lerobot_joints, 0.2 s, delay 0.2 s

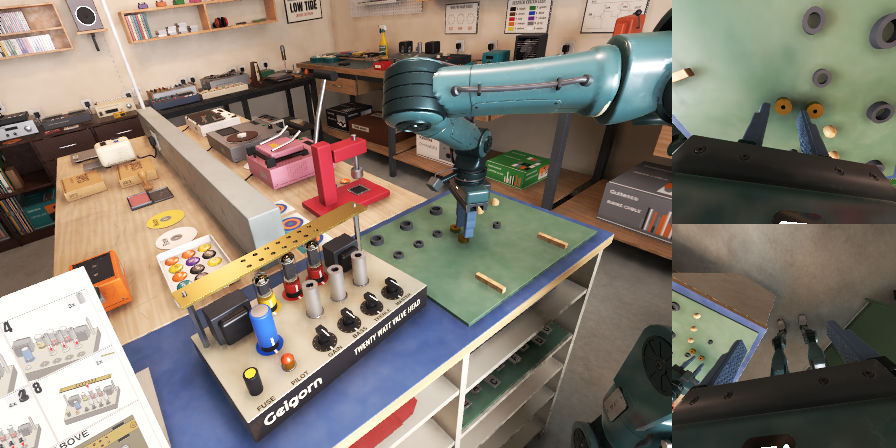R joints 102 13 -85 79 -80 99 -112, 481 -10 324, 0 0 -100, 0 -100 0, 110. L joints 3 91 -36 116 75 -60 135, 301 434 51, 0 1 -100, 96 27 1, 38. Torso joints 503. Base. Camera -475 520 542, 82 24 -52, 21 -97 -12
{"right_j1.pos": 101.6, "right_j2.pos": 12.5, "right_j3.pos": -85.4, "right_j4.pos": 79.1, "right_j5.pos": -80.1, "right_j6.pos": 99.0, "right_j7.pos": -112.2, "right_grip.pos": 100, "left_j1.pos": 3.3, "left_j2.pos": 91.3, "left_j3.pos": -36.5, "left_j4.pos": 115.6, "left_j5.pos": 74.9, "left_j6.pos": -59.9, "left_j7.pos": 135.2, "left_grip.pos": 34, "t1.pos": 503.4, "forward.pos": 0.0, "left.pos": 0.0, "turn_left.pos": 0.0}

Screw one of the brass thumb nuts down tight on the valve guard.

{"right_j1.pos": 101.6, "right_j2.pos": 12.5, "right_j3.pos": -85.4, "right_j4.pos": 79.1, "right_j5.pos": -80.1, "right_j6.pos": 99.0, "right_j7.pos": -112.2, "right_grip.pos": 100, "left_j1.pos": 2.9, "left_j2.pos": 90.4, "left_j3.pos": -36.9, "left_j4.pos": 115.0, "left_j5.pos": 74.1, "left_j6.pos": -59.3, "left_j7.pos": 134.9, "left_grip.pos": 34, "t1.pos": 503.3, "forward.pos": -0.1, "left.pos": -0.1, "turn_left.pos": 0.0}
